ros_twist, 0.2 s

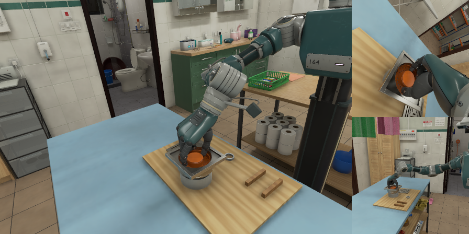R 659 -44 88, -1 -16 -99, 100 0 -1, 33, tips 15 14 125, 15 79 125, 6 45 68, -10 41 59, -22 39 55. Base. Camera 920 301 434, -47 -76 -45, -82 56 -9

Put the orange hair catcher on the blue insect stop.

twist: {linear: {x: 0.000, y: -0.001, z: 0.015}, angular: {x: 0.00, y: 0.00, z: 0.00}}
gripper: {position: 0.034}
thumb: {thumb_x: 0.000, thumb_y: 0.000, thumb_z: 0.000}
index: {index_x: 0.000, index_y: 0.000, index_z: 0.000}
middle: {middle_x: 0.000, middle_y: -0.004, middle_z: 0.015}
ring: {ring_x: 0.001, ring_y: -0.006, ring_z: 0.020}
little: {little_x: 0.000, little_y: 0.000, little_z: 0.000}
cmd_vel: {linear: {x: 0.000, y: 0.000}, angular: {z: 0.00}}
